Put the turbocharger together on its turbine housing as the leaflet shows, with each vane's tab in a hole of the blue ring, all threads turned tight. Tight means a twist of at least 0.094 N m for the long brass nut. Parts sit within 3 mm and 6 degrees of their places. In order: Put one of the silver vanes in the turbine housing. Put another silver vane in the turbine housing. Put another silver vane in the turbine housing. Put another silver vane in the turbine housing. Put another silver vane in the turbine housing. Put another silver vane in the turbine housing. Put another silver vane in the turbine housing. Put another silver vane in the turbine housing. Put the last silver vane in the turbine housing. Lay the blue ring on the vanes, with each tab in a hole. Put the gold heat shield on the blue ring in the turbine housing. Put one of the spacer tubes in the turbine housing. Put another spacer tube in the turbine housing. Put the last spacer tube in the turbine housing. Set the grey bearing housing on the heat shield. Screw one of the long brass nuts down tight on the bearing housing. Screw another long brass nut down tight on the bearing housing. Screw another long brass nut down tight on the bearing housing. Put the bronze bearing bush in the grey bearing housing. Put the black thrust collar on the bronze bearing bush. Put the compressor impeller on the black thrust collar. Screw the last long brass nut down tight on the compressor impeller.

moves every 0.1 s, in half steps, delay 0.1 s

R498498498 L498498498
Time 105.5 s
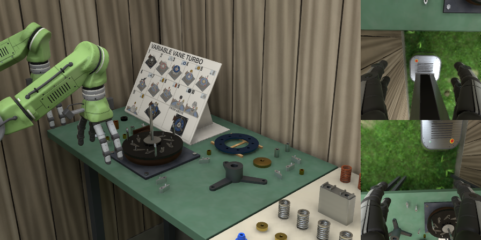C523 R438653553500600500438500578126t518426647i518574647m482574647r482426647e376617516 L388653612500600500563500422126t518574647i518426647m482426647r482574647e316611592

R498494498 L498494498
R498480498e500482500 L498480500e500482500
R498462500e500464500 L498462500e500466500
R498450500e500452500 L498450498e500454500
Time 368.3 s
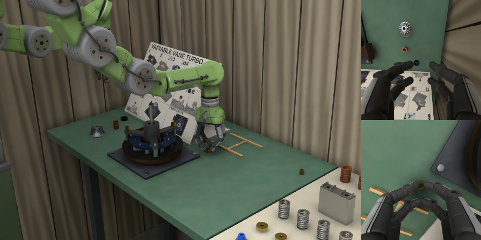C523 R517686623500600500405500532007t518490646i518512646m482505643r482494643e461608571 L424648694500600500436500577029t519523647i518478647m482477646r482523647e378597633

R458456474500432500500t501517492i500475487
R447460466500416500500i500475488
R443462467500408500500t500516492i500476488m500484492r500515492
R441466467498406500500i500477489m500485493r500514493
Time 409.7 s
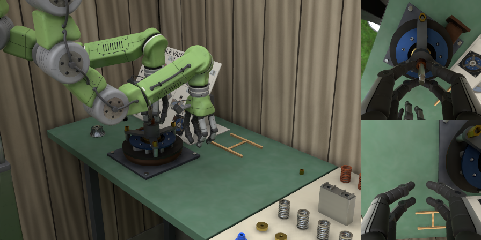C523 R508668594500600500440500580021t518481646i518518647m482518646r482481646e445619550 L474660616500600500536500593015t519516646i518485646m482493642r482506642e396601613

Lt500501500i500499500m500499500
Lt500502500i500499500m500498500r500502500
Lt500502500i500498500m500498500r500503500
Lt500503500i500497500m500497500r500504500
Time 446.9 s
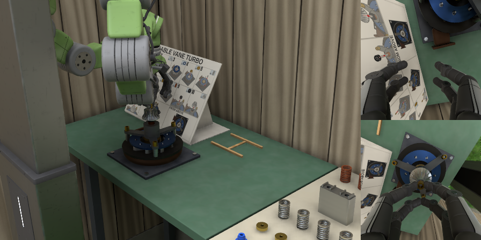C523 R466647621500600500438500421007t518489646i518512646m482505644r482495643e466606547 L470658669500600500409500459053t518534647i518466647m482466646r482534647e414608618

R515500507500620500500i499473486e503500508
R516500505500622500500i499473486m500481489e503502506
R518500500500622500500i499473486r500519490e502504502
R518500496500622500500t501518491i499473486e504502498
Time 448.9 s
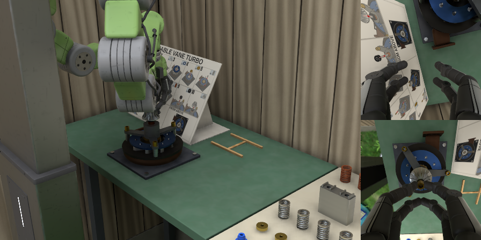C523 R472647615500600500578500563007t519489646i518512646m482505644r482495644e467610542 L470658669500600500409500459053t518534647i518466647m482466646r482534647e414608618

R504500506500448500500t500499500i500501500m500501500r500499500
R507500509500406500500t500499500i500501500m500501500r500499500
R507500513500382498500t500498499i500501499m500502499r500499499
R503498516500378498500t500498499i500502499m500502499r500498499
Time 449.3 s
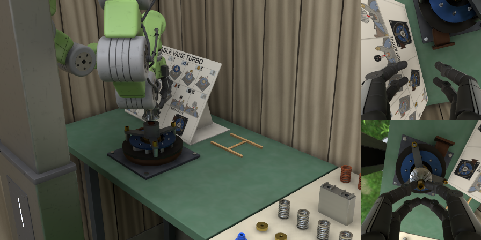C523 R474647617500600500532500595013t519486647i518515647m482508644r482492644e467607543 L470658669500600500409500459053t518534647i518466647m482466646r482534647e414608618

R499498516500378500500t500497499i500503499m500503500r500497500e501472512
R495498516500378500500r500497500e501470510
R493498515502378500500m500505501r500495501
R489498513502378500500t500499501i500501501m500506502r500494502
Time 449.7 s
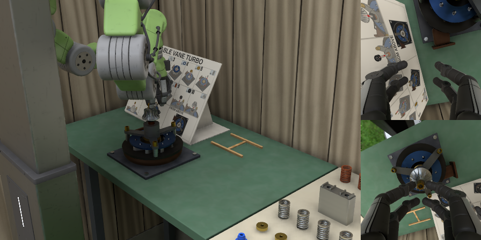C523 R473647620500600500448500585019t519483646i518517646m482511644r482489644e467602546 L470658669500600500409500459053t518534647i518466647m482466646r482534647e414608618

R485498509500378500500m500506502r500494502
R483498508500378500500
R482498504500378500500m500503501r500497501
R482498500502378500500
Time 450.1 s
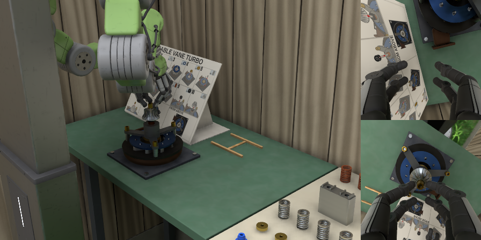C523 R470647622500600499401500514020t519482647i518518647m482516646r482483646e467598547 L470658669500600500409500459053t518534647i518466647m482466646r482534647e414608618

R482498496502378500500
R481498492500378500500
R483498487500378500500e497496490
R487498485500378500500e499508488
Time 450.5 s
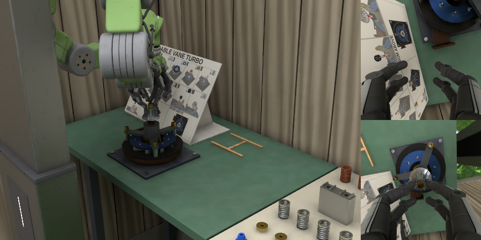C523 R466646621500600500426500433020t519482647i518518647m482517646r482483646e466595545 L470658669500600500409500459053t518534647i518466647m482466646r482534647e414608618

R490498483500378500500e501508484
R492498481500378500500e498502482
R496498478500378500500e500504482 Le500498500
R500498480500378500500e500504482
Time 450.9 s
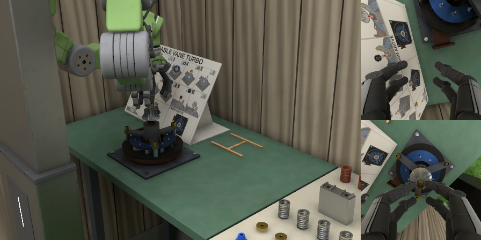C523 R465646618500600500504500400020t519482647i518518647m482517646r482483646e466596542 L470658669500600500409500459053t518534647i518466647m482466646r482534647e414608618

R506500481500378500500e500500482
R509500483500378500500e501500484
R511498485500378500500e501506486 Le500498500
R513498487500384500500e501502490
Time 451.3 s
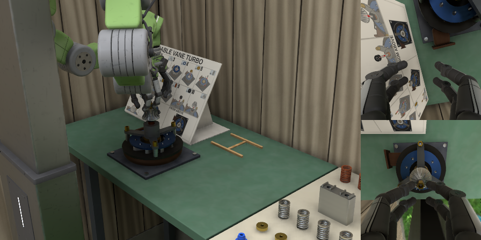C523 R467646615500600500579500439020t519482647i518518647m482517646r482483646e466597539 L470658669500600500409500459053t518534647i518466647m482466646r482534647e414608618

R509498491500426500500e501500494
R504500496500470500500
hold
hold
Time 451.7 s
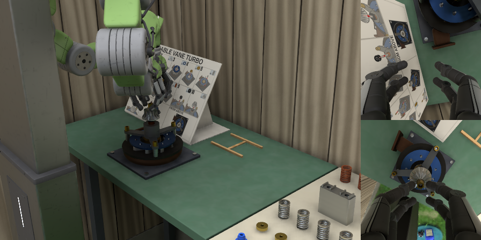C523 R468646614500600500595501469020t519482647i518518647m482517646r482483646e466597538 L470658669500600500409500459053t518534647i518466647m482466646r482534647e414608618

R498500498500502498500t500503500i500497500m500498500r500502500
Rt500506500i500495500m500495500r500505500
R498500496500504500500i500494500
R498498498500506500500t500505500i500494500m500495500r500505500
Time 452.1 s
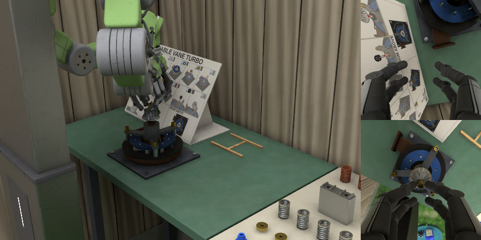C523 R468646614500600500594500467012t519487647i518514647m482514647r482486646e466597538 L470658669500600500409500459053t518534647i518466647m482466646r482534647e414608618

R498498498500510500500t500505498i500493497m500494498r500506498
R496500498500522500500t500516492i500478489m500479490r500521490
R492500503502558500500t500525486i500467479m500469481r500530481
R487498507502596500500t500522488i500471483m500478486r500522486
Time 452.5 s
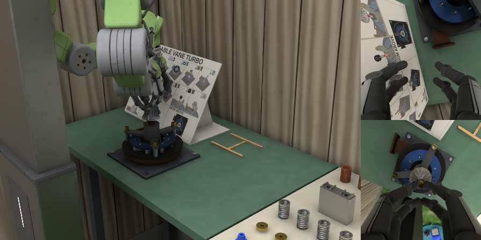C523 R467646614500600500586500449007t519489646i518512646m482505643r482495643e466598538 L470658669500600500409500459053t518534647i518466647m482466646r482534647e414608618

R487498511500616500500t500520490i500473485m500481489r500519489
R489498513500620500500t500519491
R493496515500622500500t500519490i500474486r500518490
R495498516502622500500
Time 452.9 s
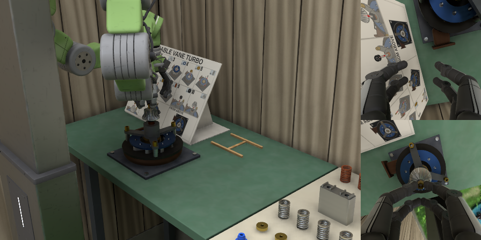C523 R465646617500600500518500402007t519489646i518512646m482505643r482495643e466603543 L470658669500600500409500459053t518534647i518466647m482466646r482534647e414608618

R501498516502620500500
R503496516500620500500m500482490
R507498513500622500500e502504518
R511498511500620500500e501496512
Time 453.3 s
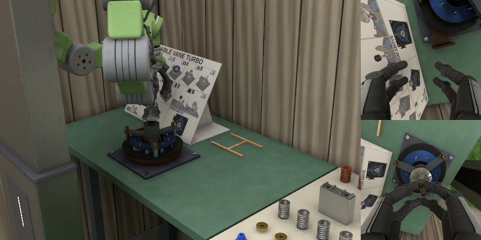C523 R466646621500600500437500423007t519489646i518512646m482505643r482495643e466606547 L470658669500600500409500459053t518534647i518466647m482466646r482534647e414607618

R515498509500620500500e503498508
R516498505500622500500e503502508
R516498501500622500500e502502504
R516498499500620500500e504498500
